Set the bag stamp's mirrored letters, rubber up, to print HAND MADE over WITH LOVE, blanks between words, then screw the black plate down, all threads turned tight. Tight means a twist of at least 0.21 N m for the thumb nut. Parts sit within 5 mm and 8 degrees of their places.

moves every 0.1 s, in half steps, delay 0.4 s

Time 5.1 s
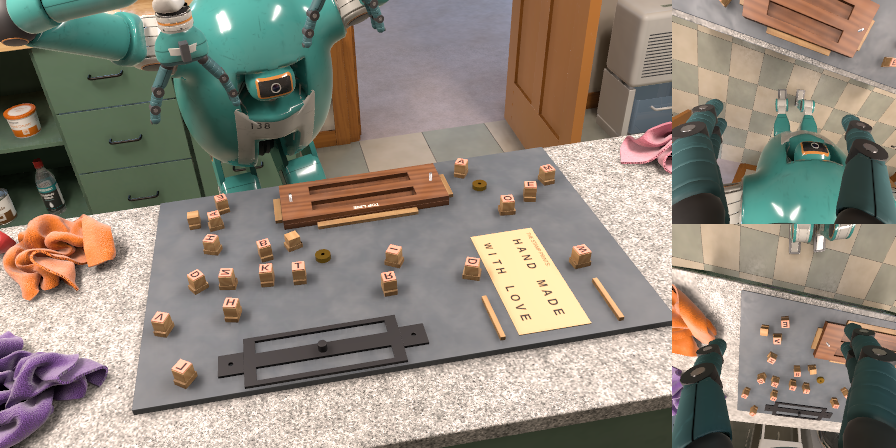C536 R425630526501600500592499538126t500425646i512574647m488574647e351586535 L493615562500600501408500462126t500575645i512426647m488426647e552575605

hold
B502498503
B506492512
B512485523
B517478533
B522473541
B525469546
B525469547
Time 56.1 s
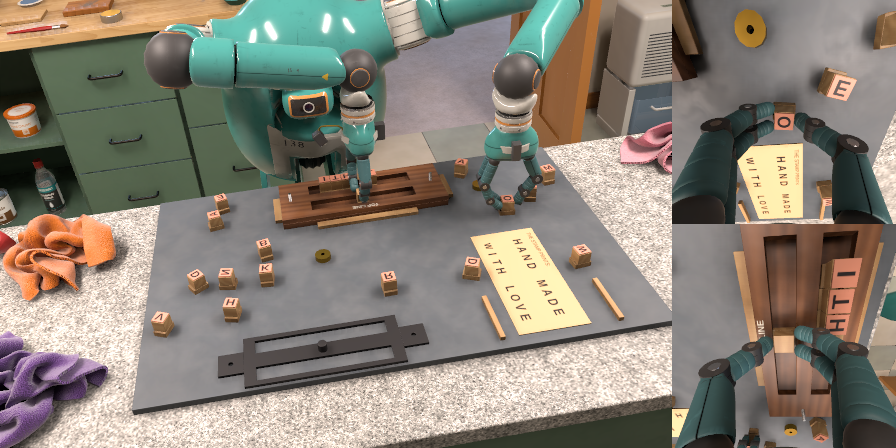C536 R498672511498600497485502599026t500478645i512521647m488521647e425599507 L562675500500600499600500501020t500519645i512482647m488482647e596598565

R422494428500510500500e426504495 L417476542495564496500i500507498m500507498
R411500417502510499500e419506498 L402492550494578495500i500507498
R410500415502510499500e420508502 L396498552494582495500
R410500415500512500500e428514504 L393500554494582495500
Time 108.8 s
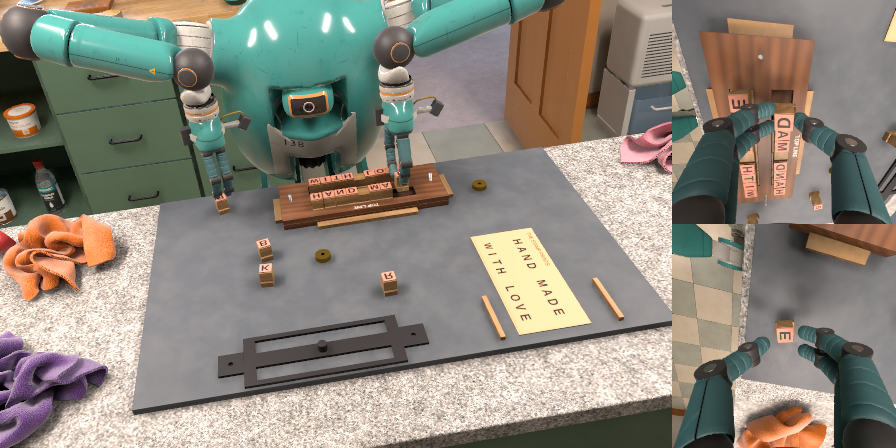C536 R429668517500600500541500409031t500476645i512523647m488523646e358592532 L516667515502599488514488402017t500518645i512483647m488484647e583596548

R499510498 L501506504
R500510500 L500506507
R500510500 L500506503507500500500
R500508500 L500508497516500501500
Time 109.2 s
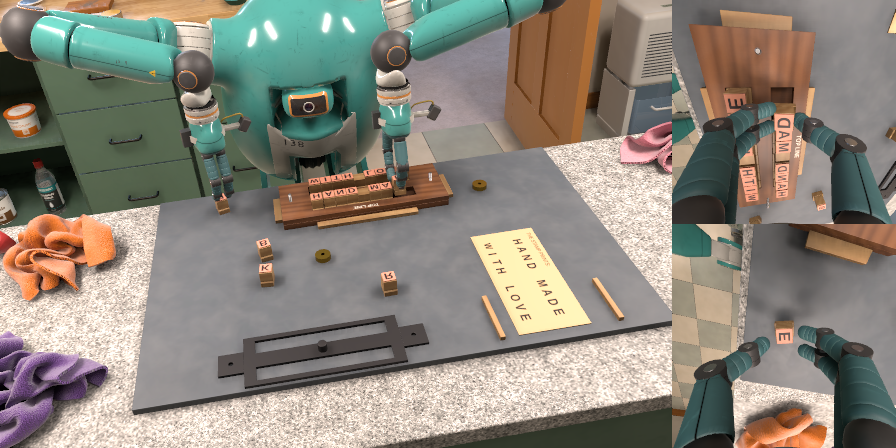C536 R429669517500600500541500409031t500476645i512523647m488523646e358592532 L515669515501599486512486402017t500518645i512483647m488484647e583596548

R500508500 L498508494517500503500
R500508500 L497506492517500503500e489500488
R500510500 L495504494511500502500
R500510500 L496504495506500501500
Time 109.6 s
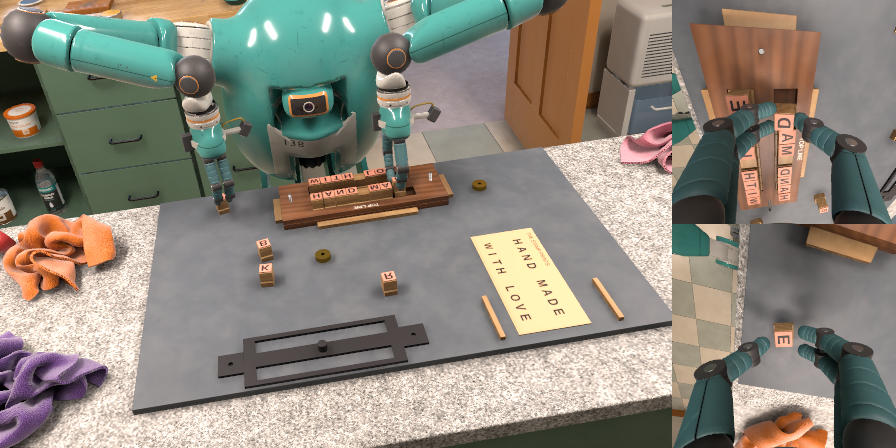C536 R429671516500600500541500409031t500476645i512523647m488523646e358593531 L515670516501599488512488402017t500518645i512484647m488484647e583597547

R500508500
hold
R500500500
hold
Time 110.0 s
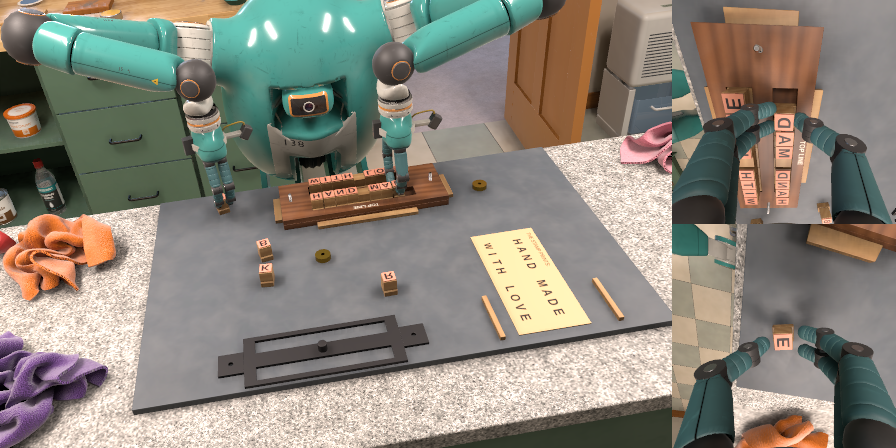C536 R429674516500600500541500409031t500476645i512523647m488523646e358594530 L514672514500600499512499401017t500518645i512484647m488484647e581598544

Ri500499500 Li500506498
R500502500t500505500i500495500m500496500 Lt500496499i500503499m500503499
R500504500500502500500 Lt500501500i500499500m500499500
R498504501i500495500m500496500 Lt500502500i500498500m500498500
Rt500505500i500495500m500496500 Lt500503500i500497500m500497500
Ri500496500m500496500 Lt500503500i500496500m500496500
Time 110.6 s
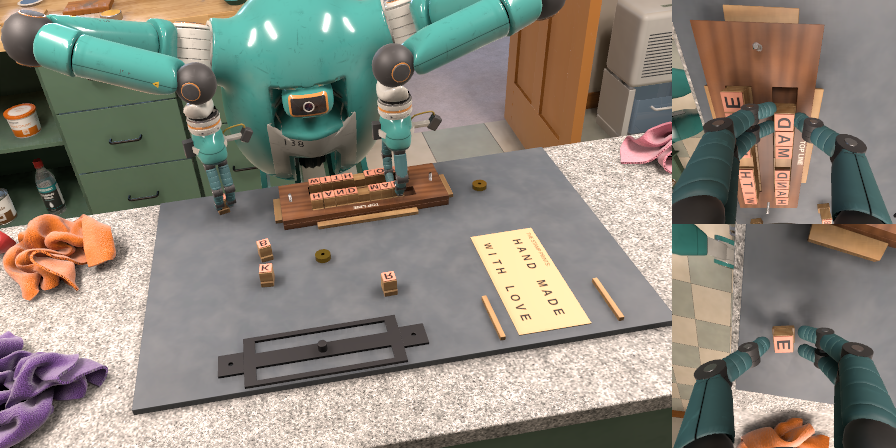C536 R429674516500600500541500409031t500476645i512523647m488523646e358594530 L514672514500600500512500401017t500518645i512484647m488484647e581598544

Rt500499500i500499500m500496500 Lt500505500i500495500m500495500
R500492500t500502499i500498499m500499500 L500490500t500503500
R500478500t500506498i500495498m500497499 L500476500
R507454500500494500500t500511496i500493497m500495498 L512454493
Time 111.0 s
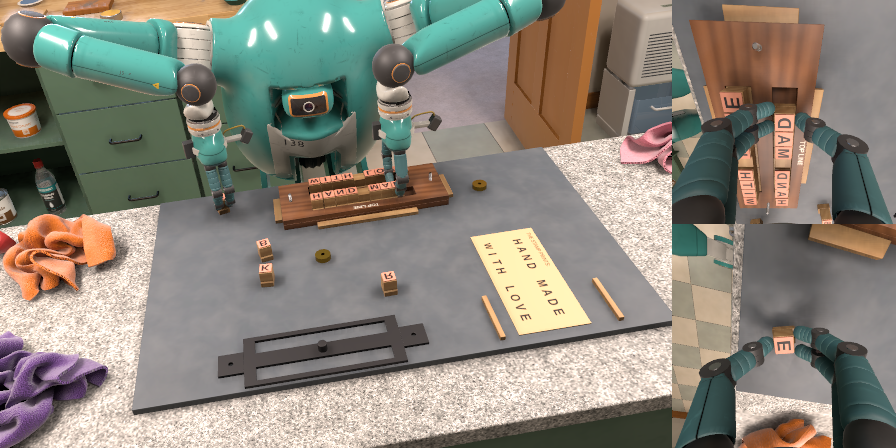C536 R429675517500600500540500409020t500481645i512518647m488519646e358594530 L514672514500600500512500401023t500521646i512481647m488481647e581598544

R520434500500482500500m500494498 L534432485
R547440500499458498500t500510497i500492498m500493498e538466487 L566438471
R579466499497430500500 L598462457
R600488498497412502500 L616486449
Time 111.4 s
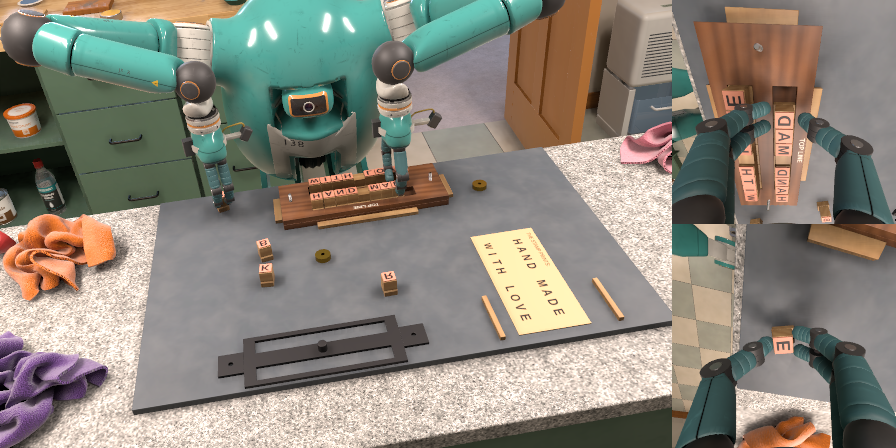C536 R429671516500600500541500409019t500482645i512517646m488518647e358593531 L514669514500600500512500401030t500524646i512477647m488477647e581596546

R609498496497404502500 L622498447
R610500498497400502500e608492447 L621500445e528514531
R609500499497400502500e609496456 L618500448e517510523
R610498498495400504500e609504462 L605500454e511508514
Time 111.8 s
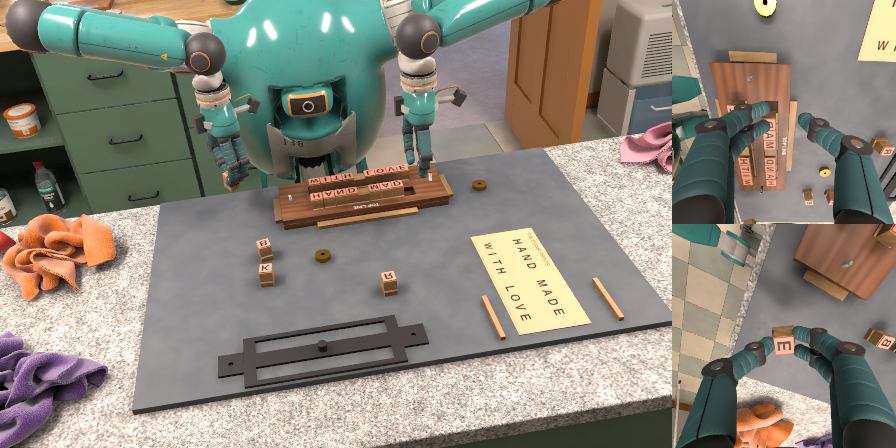C536 R439661516500600498567498425018t500483645i512517647m488518647e366588527 L527658508500600500512500401030t500524646i512477647m488477647e587595553

R612500497495400504500e608512467 L587502463
R610500498495402504500e605516477 L554506475
R610500498495400504500e606518486 L523514488
R609500499495400506500 L505512496
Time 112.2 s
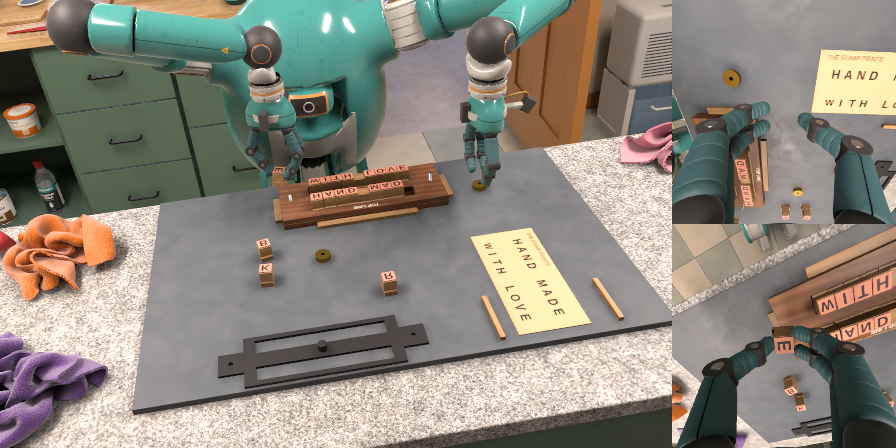C536 R466661516500600496600500499018t500483645i512517647m488518647e395587513 L556658495499600500512500401030t500524646i512477647m488477647e594599560

R612498500493398508500
R612500500494400509500 L498502501
R609500499496402508500e600522518
R594506500495414506500
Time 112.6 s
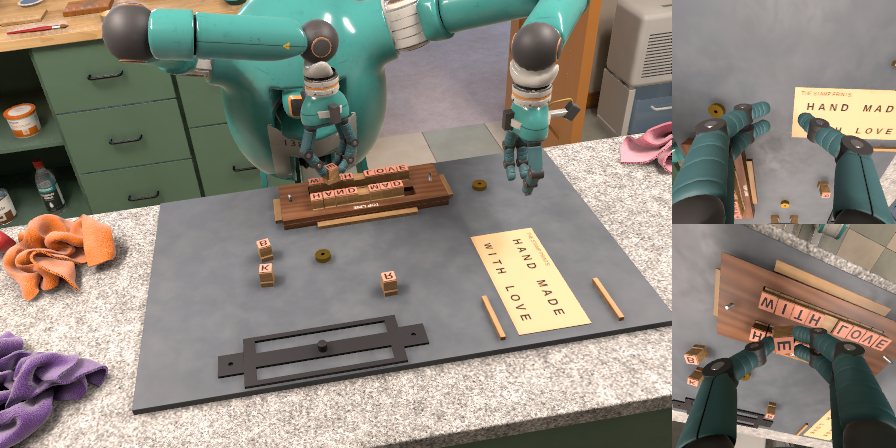C536 R490661515501600492574504567018t500483645i512517647m488518647e419590510 L566660491499600500512500401030t500524646i512477647m488477647e594600560

R572516499496434505500
R543524498497460502500
R516530498498482501500
R502524499
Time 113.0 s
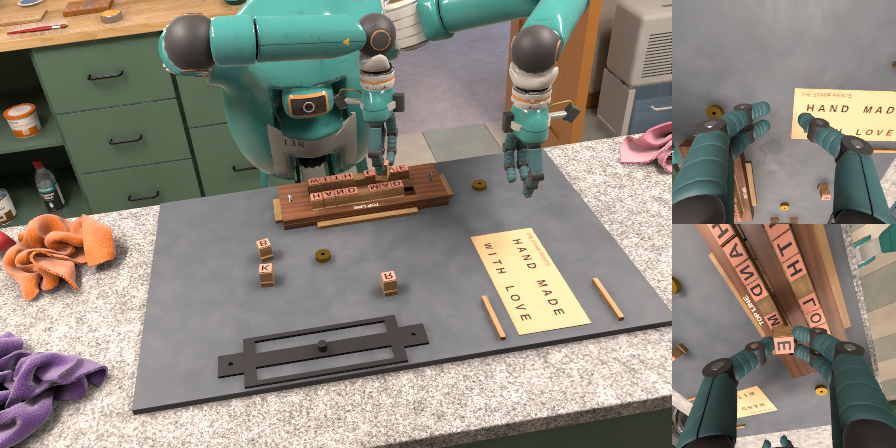C536 R511661515501600490519510598018t500483645i512517647m488518647e436595511 L566660491500600500512500401030t500524646i512477647m488477647e594601560

R499510498499500498500
R500502500
hold
hold
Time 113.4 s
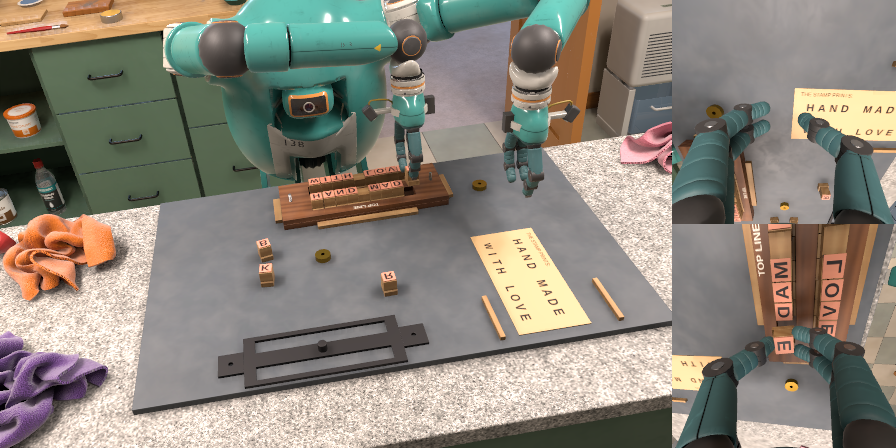C536 R521666515501599488485512598018t500483645i512517647m488518647e446600513 L566660491500600500512500401030t500524646i512477647m488477647e594601560

R497502500498502501500
R496506501498504504500
R496508501498506504500
R492506499
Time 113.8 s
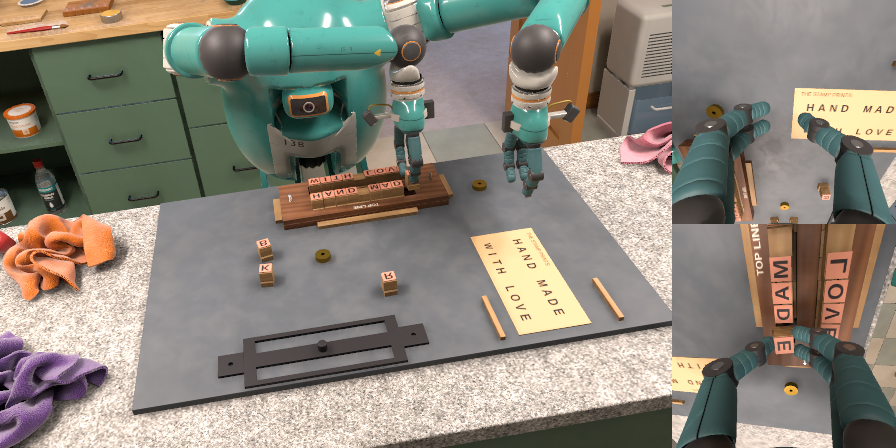C536 R521667515502599488485512598018t500483645i512517647m488518647e446601513 L566660491500600500512500401030t500524646i512477647m488477647e594601560

R490504497
R493506498
R498508501
R499506506
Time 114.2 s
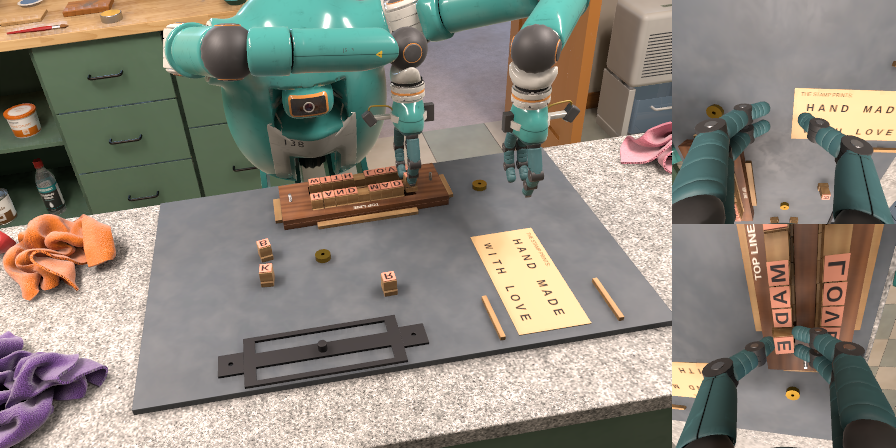C536 R521669515500599487488513598018t500483645i512517647m488518647e447601513 L566660491500600500512500401030t500524646i512477647m488477647e594601560

R499506508
R500506503507500500500
R500508497517500500500
R501508494520500500500
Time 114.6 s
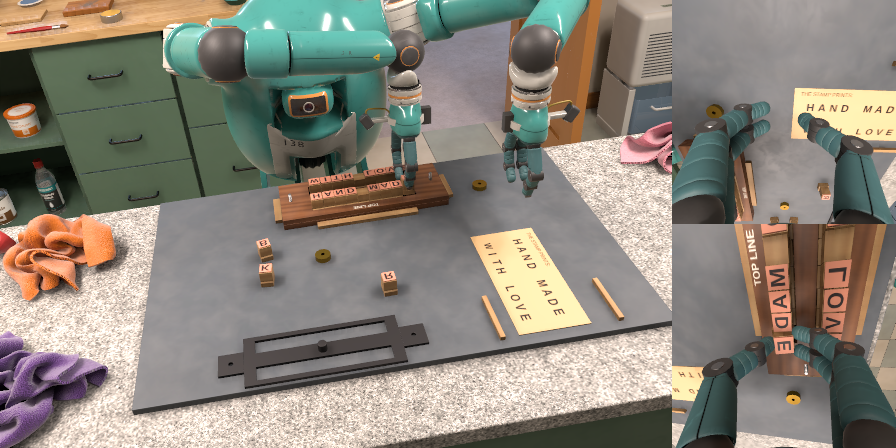C536 R519670515500599487488513598018t500483645i512517647m488518647e446602513 L566660491500600500512500401030t500524646i512477647m488477647e594601560

R502508493519500499500
R502506496512500499500e500508497
hold
hold
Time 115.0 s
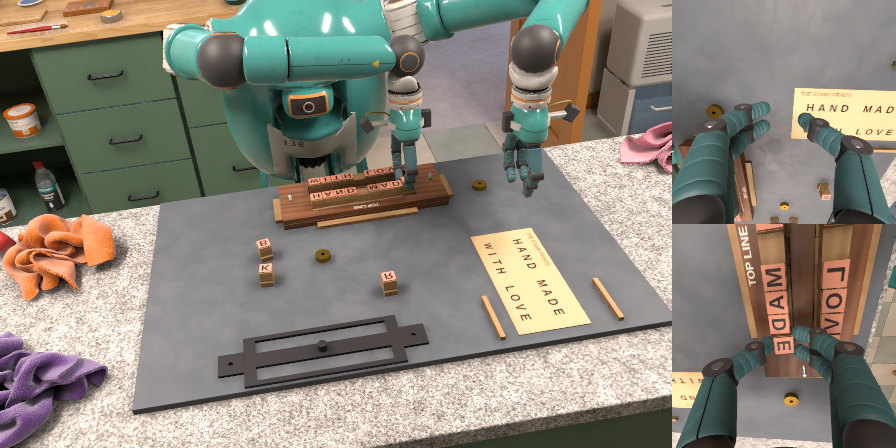C536 R519671515500600496488504599018t500482645i512516647m488517647e445605511 L566660491500600500512500401030t500524646i512477647m488477647e594601560

hold
hold
Rt500507497i500494498m500495498
R500500500500498500500t500502499i500498499m500498499
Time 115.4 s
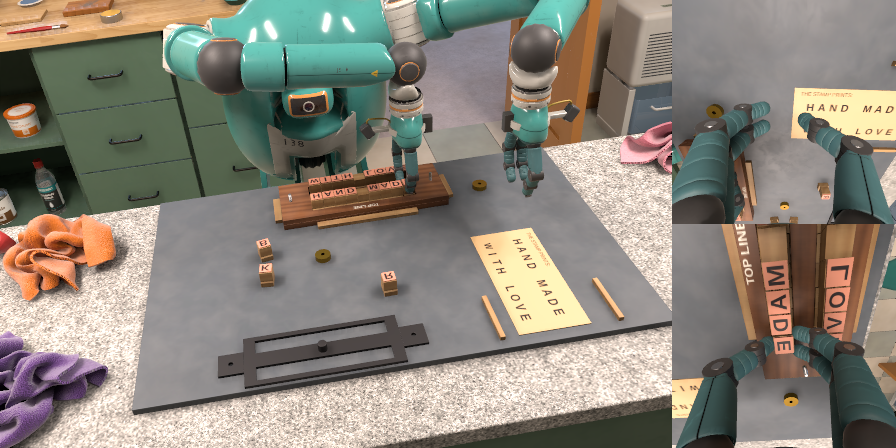C536 R520672514500600501488499599018t500482645i512516647m488517647e445606511 L566660491500600500512500401030t500524646i512477647m488477647e594600560

Rt500499500i500501500m500501500
R499498498t500498500i500502500m500502500
R500486500t500497500i500503500m500504500
R500470500t500496500i500504500m500505500
R500456500498502501500t500496500i500505500
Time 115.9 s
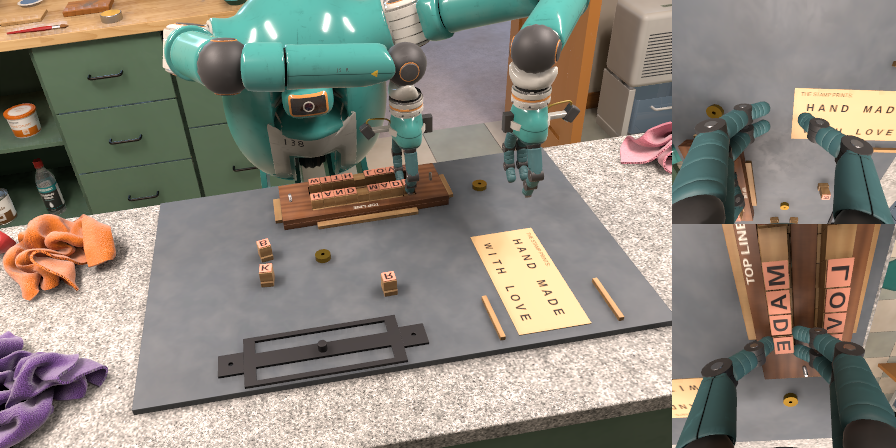C536 R520672514500600501487499599020t500481646i512517647m488518647e445606511 L566660491500600500512500401030t500524646i512477647m488477647e594600560

R500452500t500497500
R500468500
hold
hold
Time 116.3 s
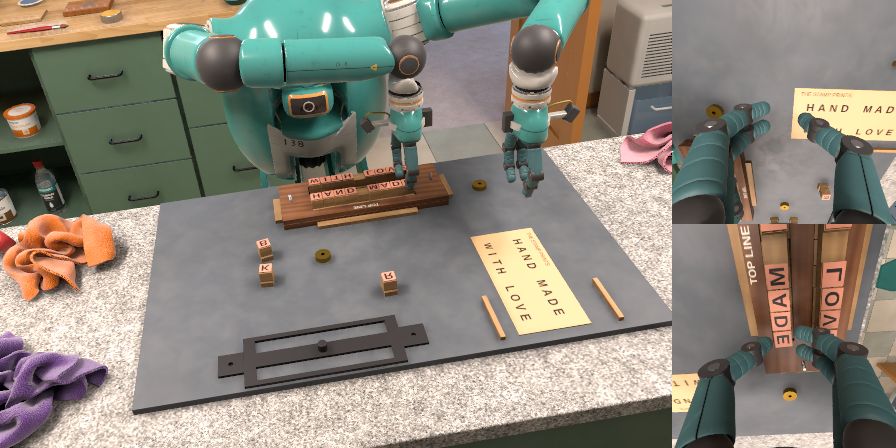C536 R519668514500600501488499599027t500478646i512520647m488522647e444605511 L566660491500600500512500401030t500524646i512477647m488477647e594600560

R500500500
hold
hold
B499499503
B498495511
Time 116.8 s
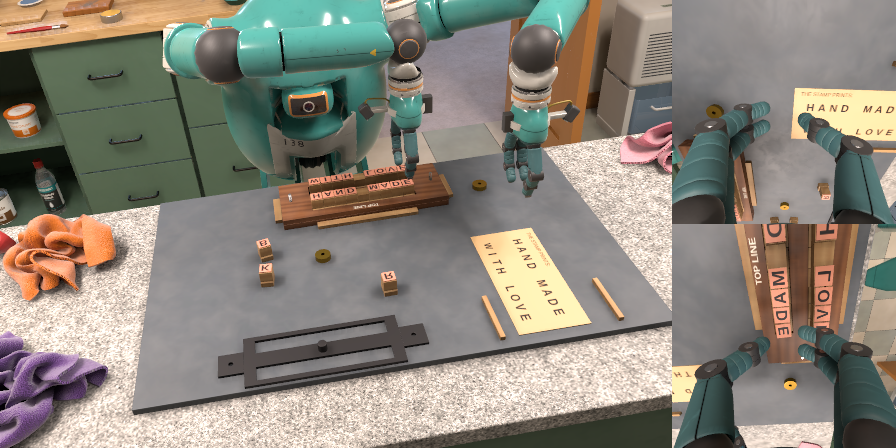C536 R519662514500600500488500599031t500476646i512523647m488523647e444602512 L566660491500600500512500401030t500524646i512477647m488477647e594600560

B496490522
B495485533
B493480544
B491476553
B490472562
B490469568
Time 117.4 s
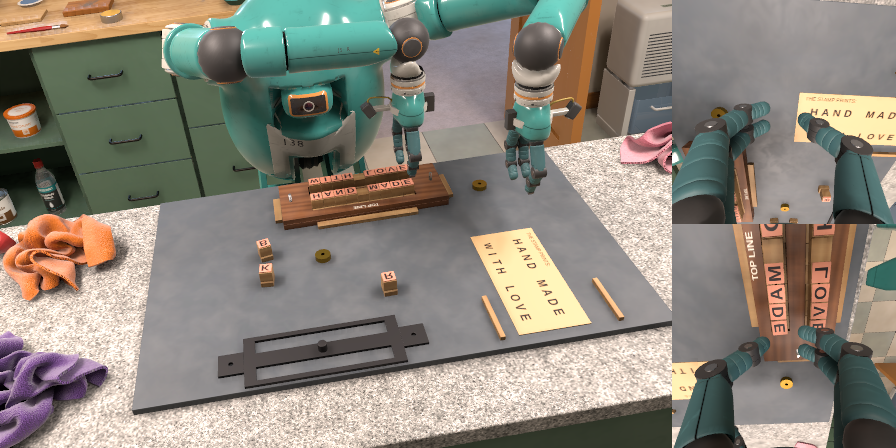C536 R521663517500600500485500599031t500476646i512523647m488523647e446602512 L568660494499600500515500401030t500524646i512477647m488477647e593600565

R498500501499500498500 B489467573
R499500498 B488465577
B488464579
B489465578
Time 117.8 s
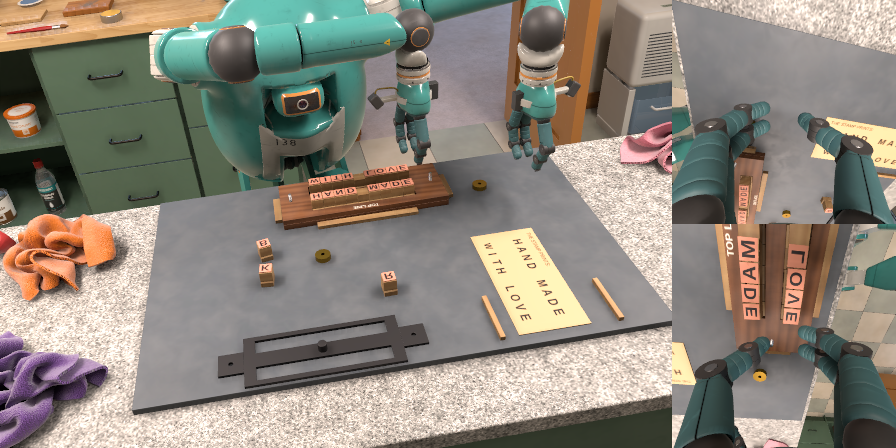C536 R524662530499600500467500595031t500476646i512523647m488523647e452602512 L575660517500600500533500406030t500524646i512477647m488477647e586600594

B489465577
B489467572
B490470567
B491473561
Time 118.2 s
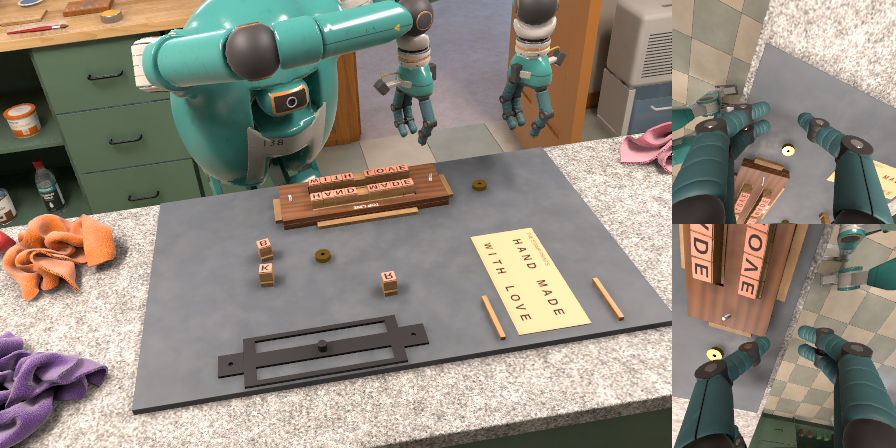C536 R526662548500600500446500584031t500476646i512523647m488523647e460602513 L578660547500600499554500416030t500524646i512477647m488477647e571600625

B492477553
B493481543
B494486532
B496491521
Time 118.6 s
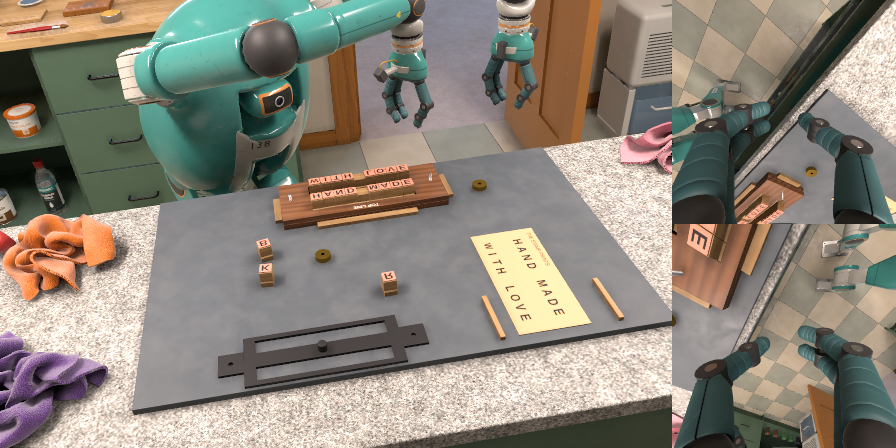C536 R524662562500600500431500573031t500476646i512523647m488523647e465602515 L575660571500600499569500427030t500524646i512477647m488477647e556600643

B498496509
hold
hold
hold
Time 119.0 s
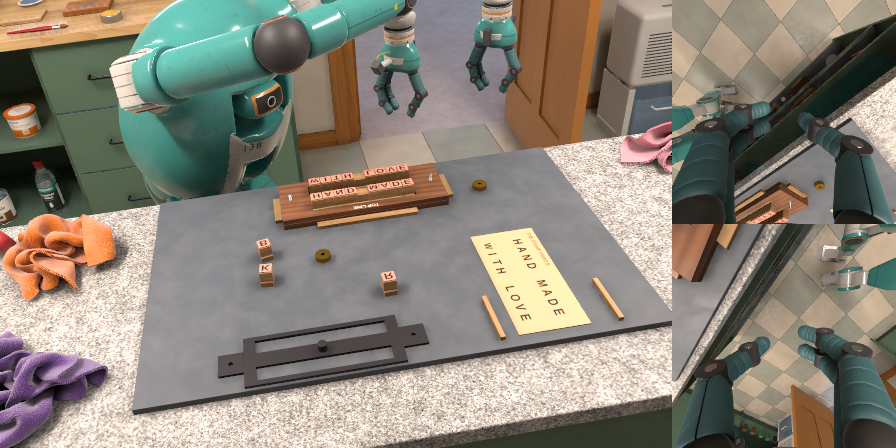C536 R520662572500600500422500562031t500476646i512523647m488523647e469602518 L570660589500600499579500438030t500524646i512477647m488477647e541600658

hold
R496500488500506500500t500502500i500498500m500498500
R493500470500514500500t500503499i500497499
R484500435500532500500t500502500i500498500m500498500
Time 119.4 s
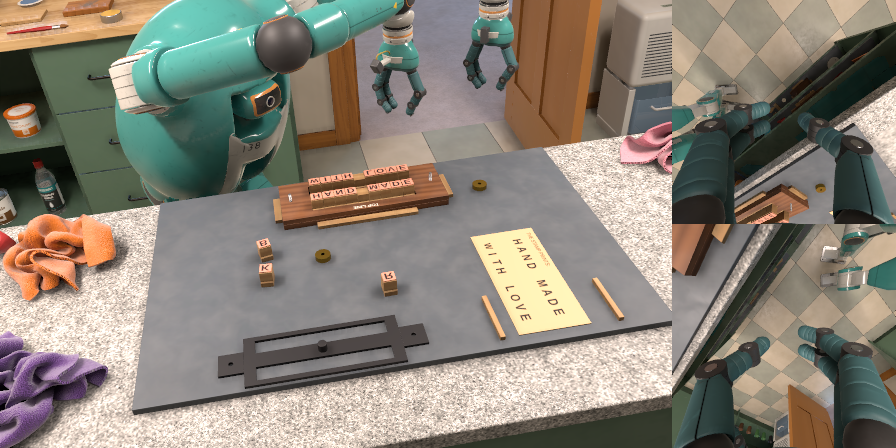C536 R520662573500600500421500561031t500476646i512523647m488523647e469602518 L570660590500600500579500439030t500524646i512477647m488477647e540600658

R475500402500548500500t500504499i500497499m500497499e459492421
R468500379500556500500t500500501i500499500m500499500e443486410
R466500373500560500500e436492410
R465502372500562500500t500499500i500501500e429496414
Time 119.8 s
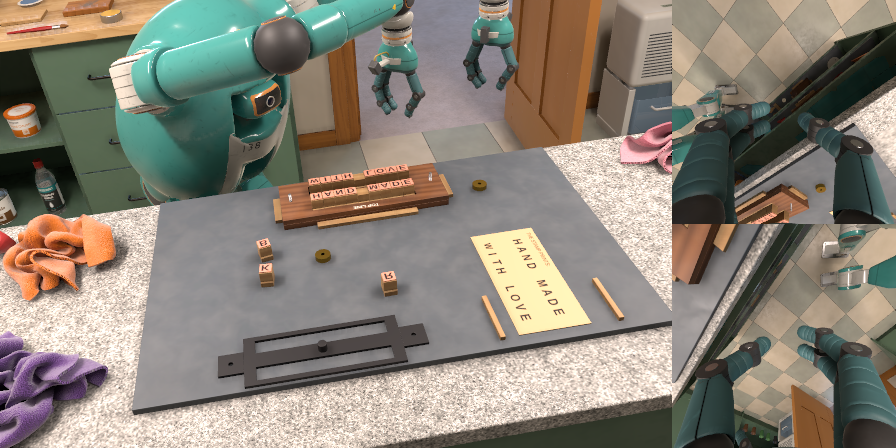C536 R519662569500600500426500567028t500478645i512522647m488522647e466601512 L570660590500600500579500439030t500524646i512477647m488477647e540600658

R465500372500564500500e428492426
R466500373501562502500e427496435
R467500375500562503500e427502442
R468500372498562501500e429500451
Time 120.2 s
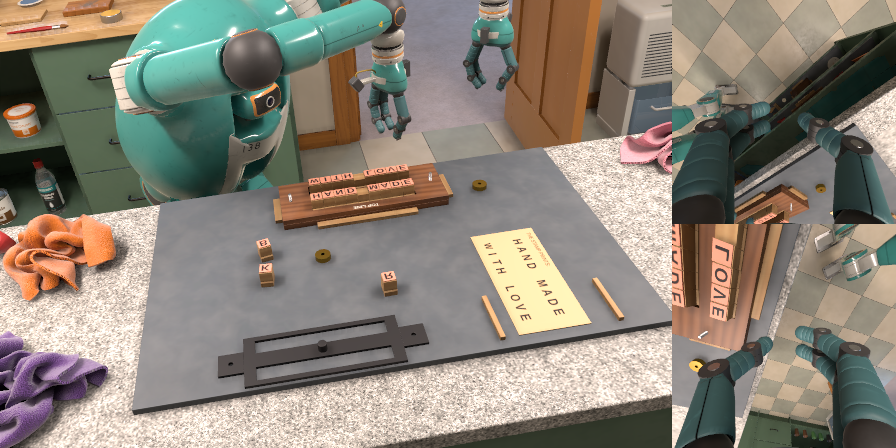C536 R513662546500600500456500590025t500478646i512520646m488521646e456600497 L570660590500600500579500439030t500524646i512477647m488477647e540601658

R466500371498562501500e428500456
R468498372500562500500e433502463
R467502375500562500500e440506470
R466502371498562501500e442504476
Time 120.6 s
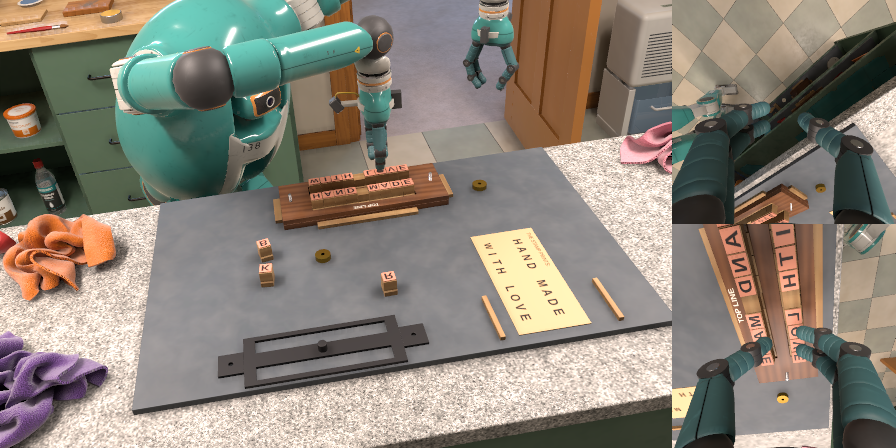C536 R505663515500600500508500600026t500478645i512521646m488521647e436599479 L570660590500600500579500439030t500524646i512477647m488477647e540601658

R466500371498562501500
R468498372498562501500
R468500372498562501500
R468500372500562500500
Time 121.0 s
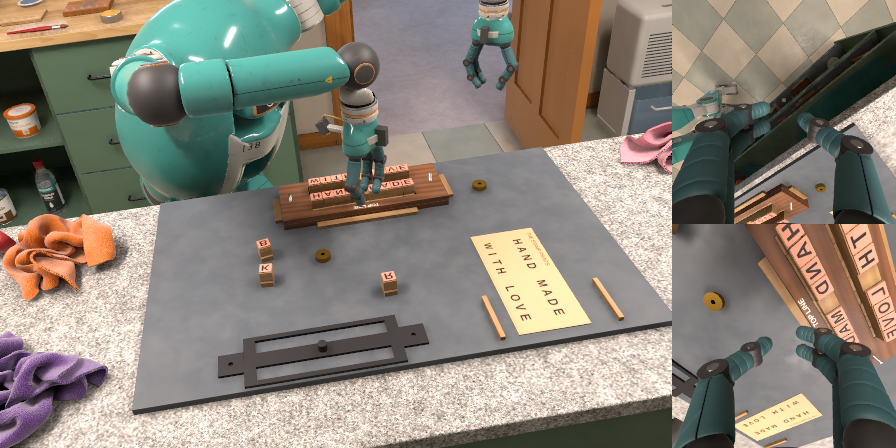C536 R497663487500600500552500585026t500478645i512521646m488521647e422600472 L570660590500600500579500439030t500524646i512477647m488477647e540600658

R466500371499562498500e491506494
R468500372497562500500
R468500377498560501500
R471506387498556501500
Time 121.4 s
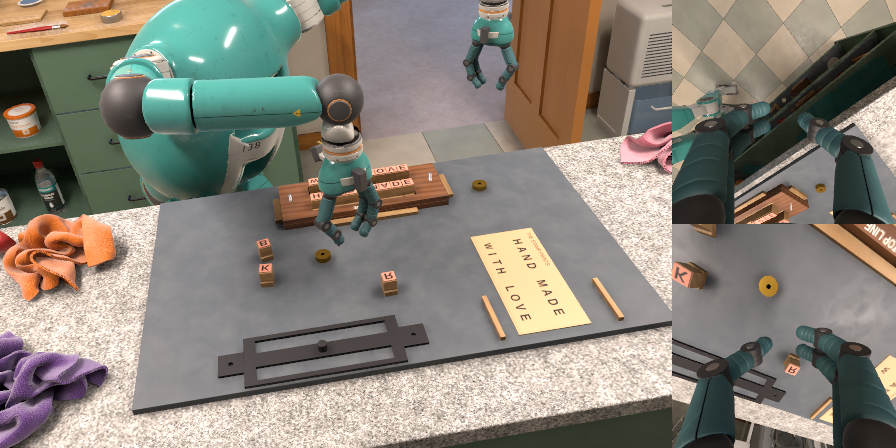C536 R490663459499600500585501553026t500478645i512521646m488521647e416603469 L570660590500600500579500439030t500524646i512477647m488477647e540600658

R479508404497546500500
R486516438497530500500
R495524474498512501500
R498516491498504501500
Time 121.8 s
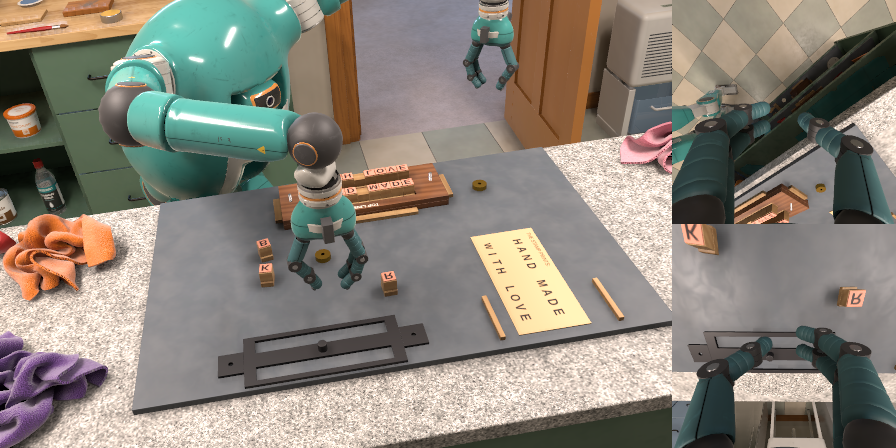C536 R482663431499600501600501509026t500478645i512521646m488521647e419606469 L570660590500600500579500439030t500524646i512477647m488477647e540600658

hold
R500500500
hold
Rt500501500i500498500m500505500
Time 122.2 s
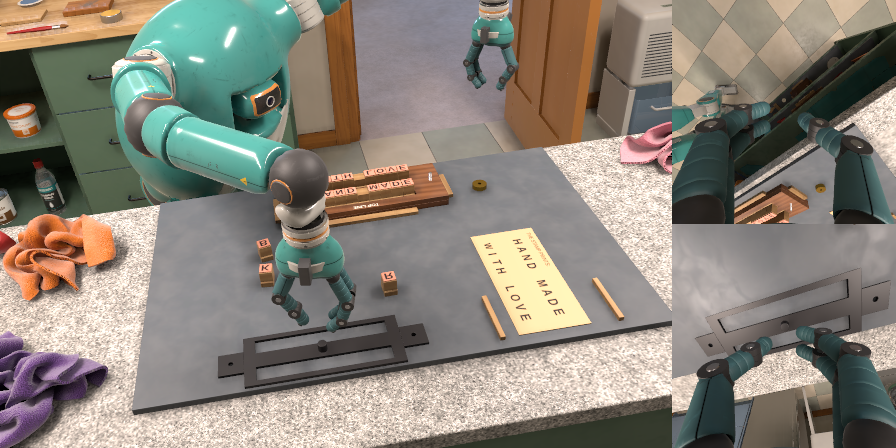C536 R480666420499600500599501490026t500478645i512521646m488521647e424611470 L570660590500600500579500439030t500524646i512477647m488477647e540600658

Rm500508501
hold
Rm500508501
Rm500508501
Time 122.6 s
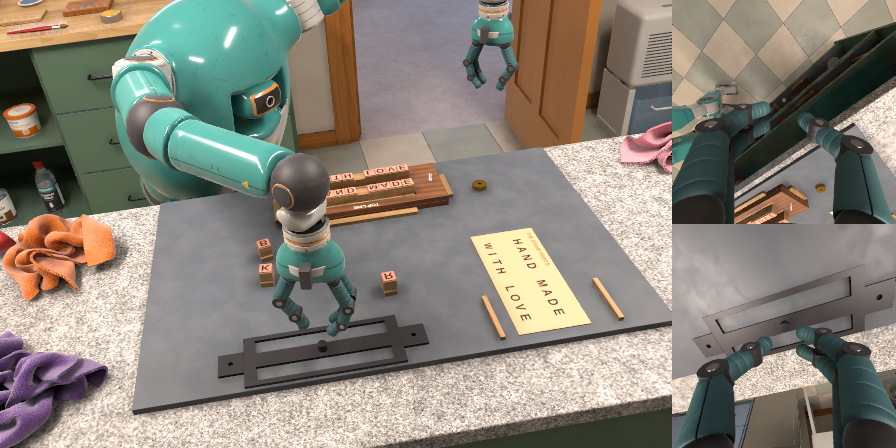C536 R480667420499600500599501489026t500478645i512521646m488522647e424610470 L570660590500600500579500439030t500524646i512477647m488477647e540600658

Rm500508501
Rm500508500
Rm500508500
Rm500508500
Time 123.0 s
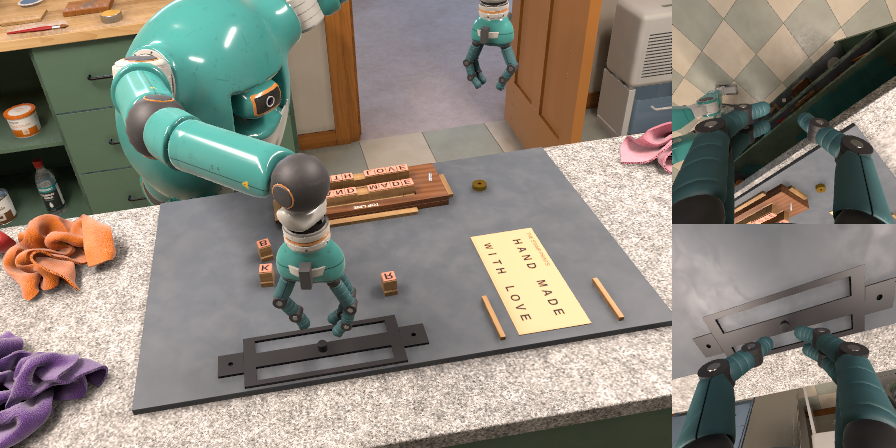C536 R480667420499600499599501490029t500479645i512519646m488530648e424610470 L570660590500600500579500439030t500524646i512477647m488477647e540600658

Rm500508500
Rm500508500
Rm500508499
Rm500508499
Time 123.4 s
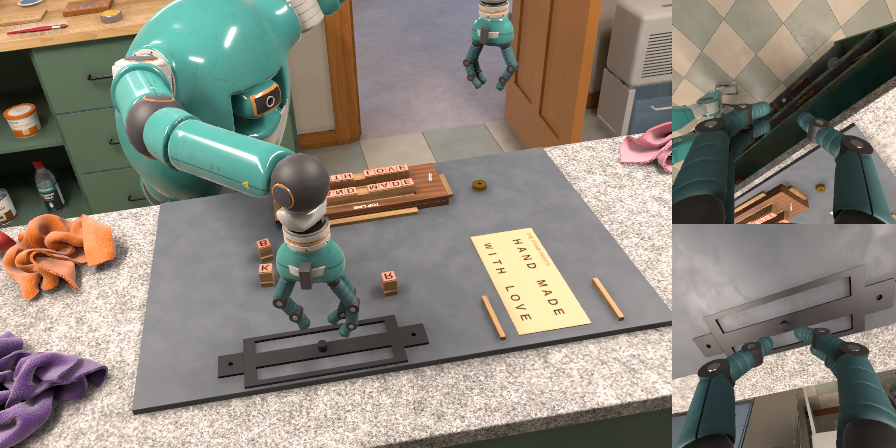C536 R480667420499600500599501490033t500479645i512519646m488539648e424610470 L570660590500600500579500439030t500524646i512477647m488477647e540600658

Rm500516498
R502502499m500516497
R500508497m500516496
R500530497m500515495
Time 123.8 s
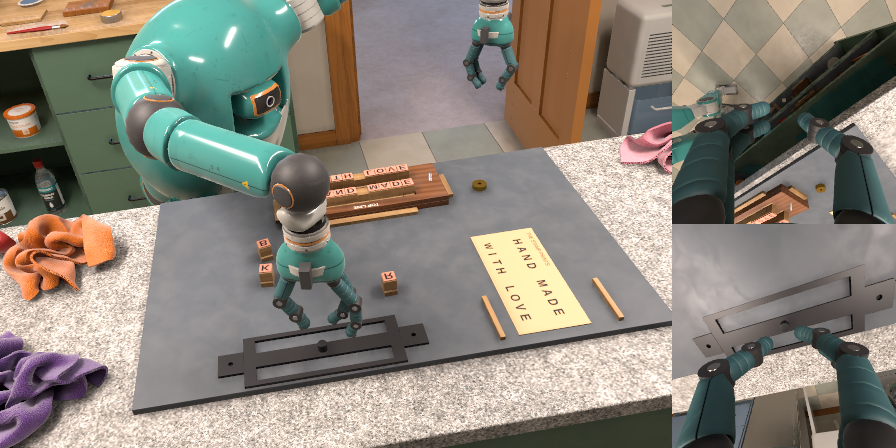C536 R480667420499600500599501490038t500479645i512519646m488550648e424610470 L570660590500600500579500439030t500524646i512477647m488477647e540600658

R501550494502500499500m500515495
R502550496m500513495
R502534499m500510496e497510500
R500516500m500508497e497500500
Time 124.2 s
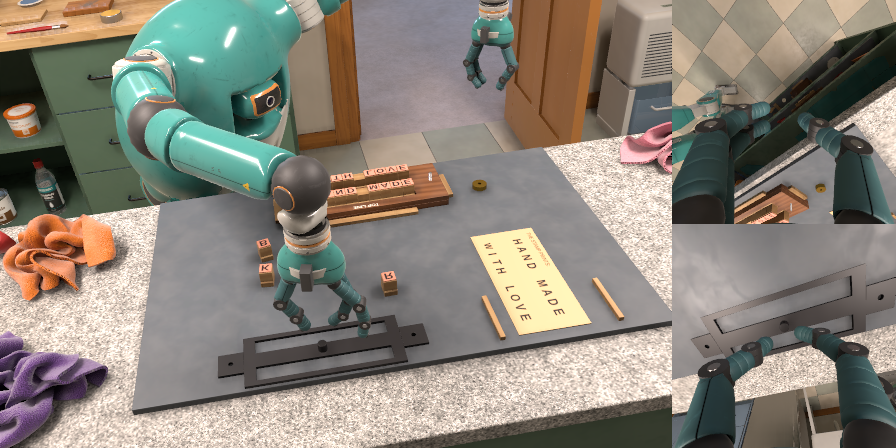C536 R480668419499600500599501490047t500479645i512519646m488566645e425611470 L570660590500600500579500439030t500524646i512477647m488477647e540600658

Rm500506498
R500500500m500505498
Rm500505498
Rt500507501i500493501m500504499
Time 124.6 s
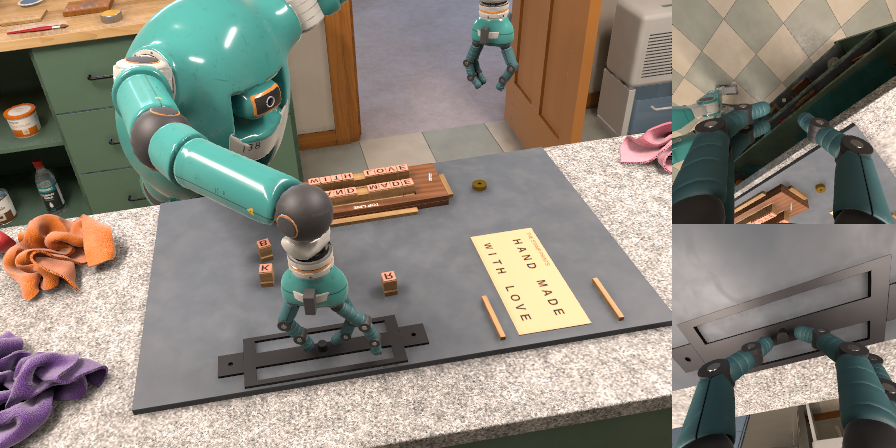C536 R480677419499600500599501490055t500479645i512519646m488582639e425615469 L570660590500600500579500439030t500524646i512477647m488477647e540601658

Rt500508500m500504499
Rt500507500i500493501m500504499
Ri500493500m500505498
Rt500502500i500494499m500505497
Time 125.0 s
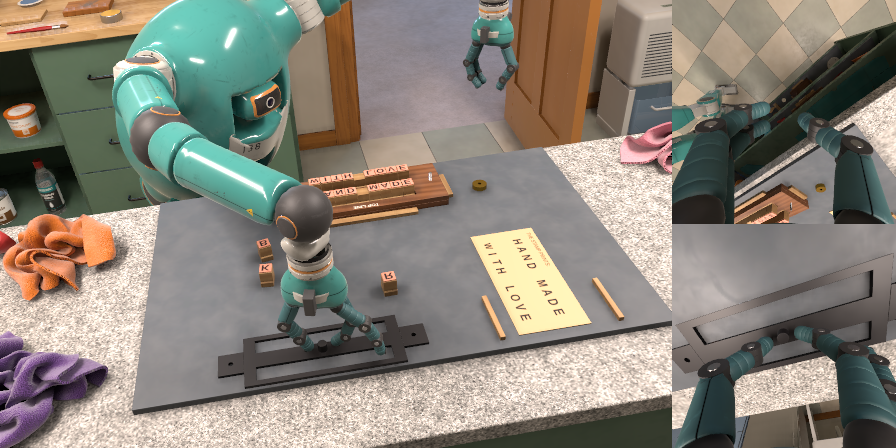C536 R480677419499600500599501490056t500480645i512518647m488588637e425615469 L570660590500600499579500439030t500524646i512477647m488477647e540601658

Rt500503500i500491498m500506497
Rt500504499i500489496m500505496
Rt500505499i500487495m500505497
Rt500507498i500486494m500506496
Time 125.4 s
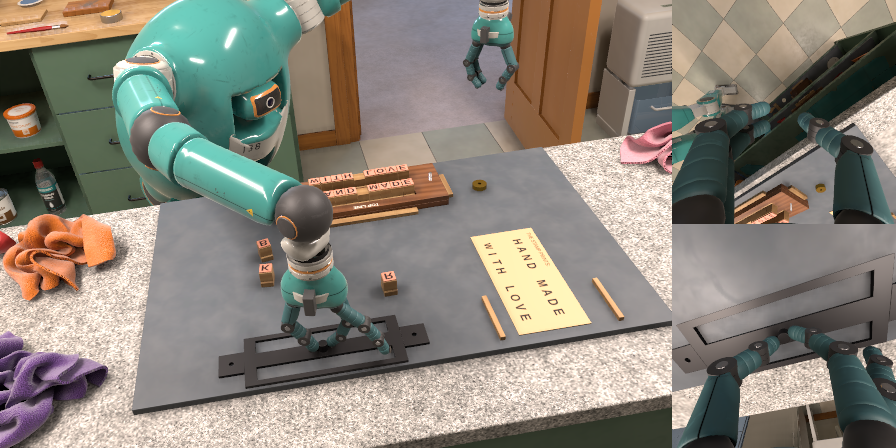C536 R480677419499600500599501490050t500486646i512512648m488594635e425615469 L570660590500600500579500439030t500524646i512477647m488477647e540601658

Rt500508497
Rt500509496
hold
hold
hold
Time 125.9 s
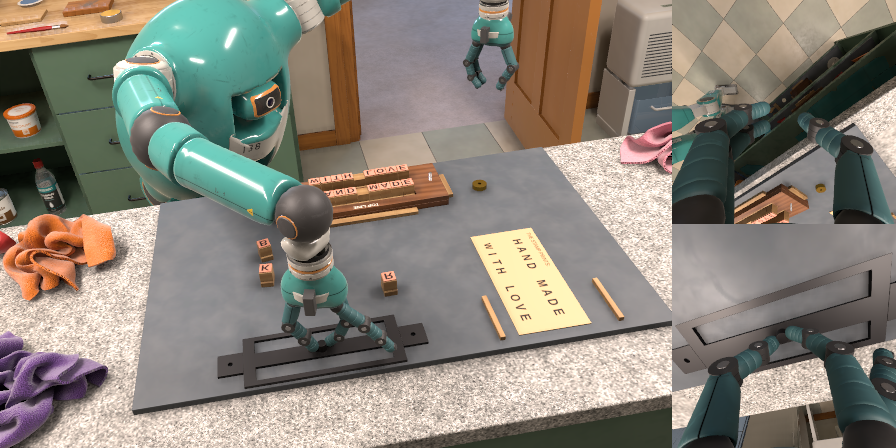C536 R480677419499600500599501490053t500486646i512509648m488603629e425615469 L570660590500600500579500439030t500524646i512477647m488477647e540601658

R500498500
R500494500
R500490500
R500480500
R500466503
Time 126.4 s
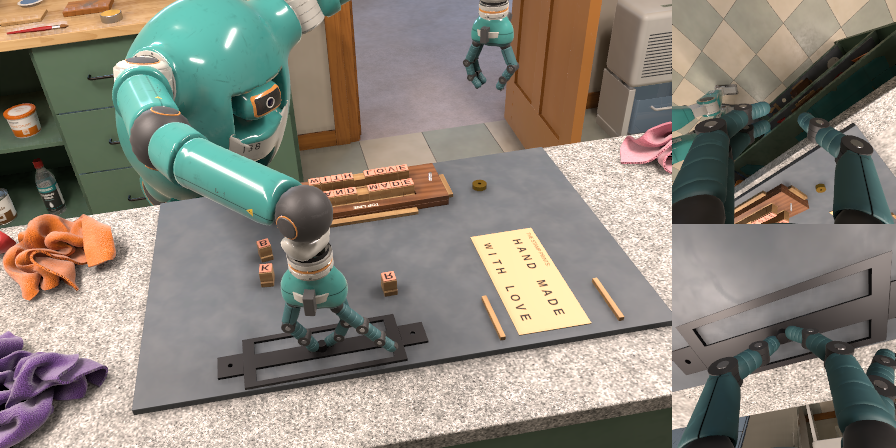C536 R480677419499600500599501490052t500487646i512509648m488602630e425615469 L570660590500600500579500439030t500524646i512477647m488477647e540601658

R500442507
R503426518
R507442547499500498500
R512470576e445460493
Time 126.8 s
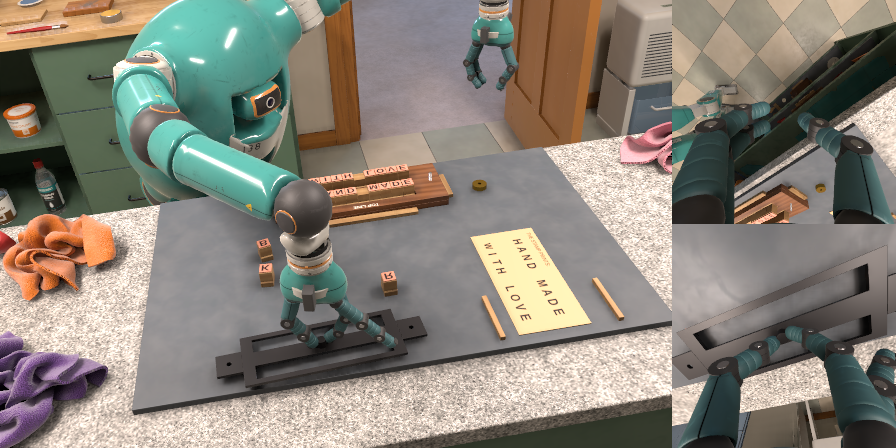C536 R480673419499600500599501490052t500487646i512509648m488602630e425613469 L570660590500600500579500439030t500524646i512477647m488477647e540601658

R513490598e448466494
R517498607502502499500e460476497
R519502613e470482500
R518504611502502499500e481486501
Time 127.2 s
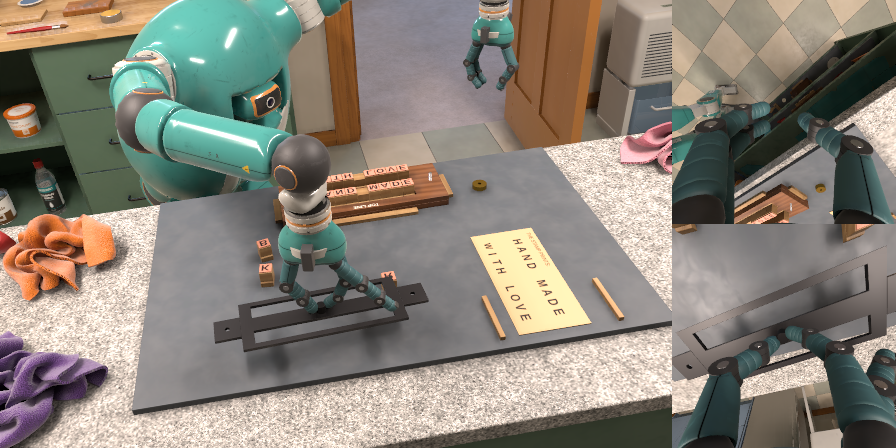C536 R481662426500600499599500490052t500487646i512509648m488602630e421607469 L570660590500600500579500439030t500524646i512477647m488477647e540601658

R518498611e491484504
R519500613503500498500e501488504
R518500611503500498500e508486507
R519500610502502496500
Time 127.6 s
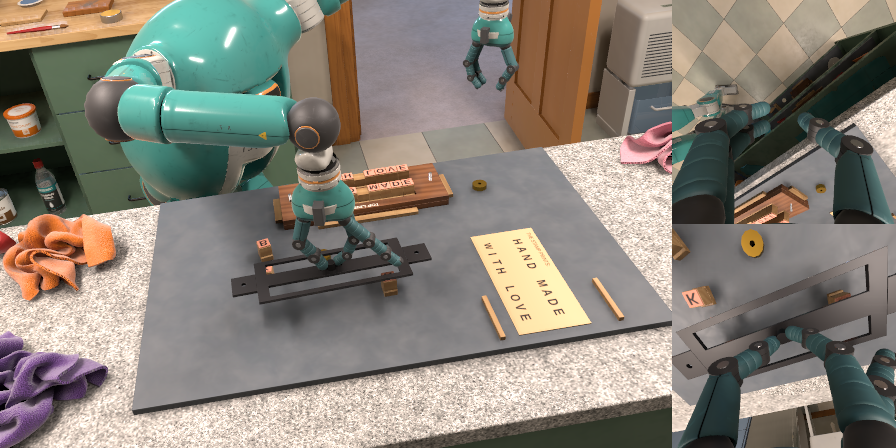C536 R485661449501600500599499489052t500487646i512509648m488602630e412601469 L570660590500600500579500439030t500524646i512477647m488477647e540600658

R518500609
R519500610
R519500610502500499500e540484517
R518500609500502497500e544480522
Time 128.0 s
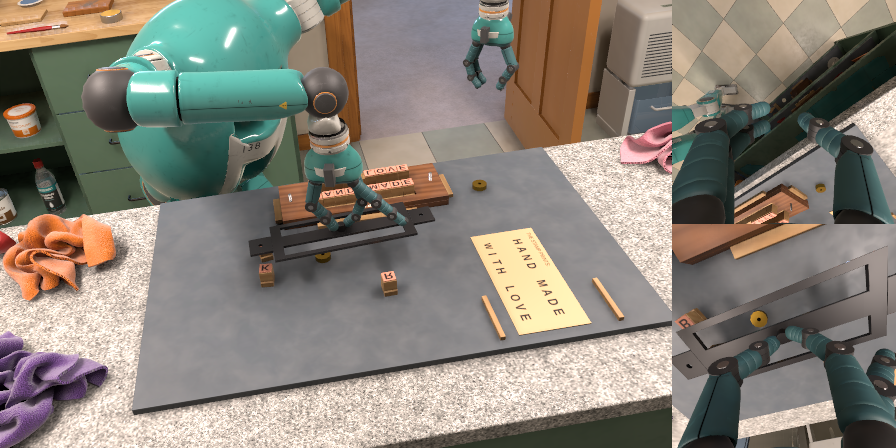C536 R489661473503600500599497488052t500487646i512509648m488602630e412598470 L570660590500600500579500439030t500524646i512477647m488477647e540601658

R519500606500502497500e545482524
R516502595e545488524
R510498564502500499500
R506498538
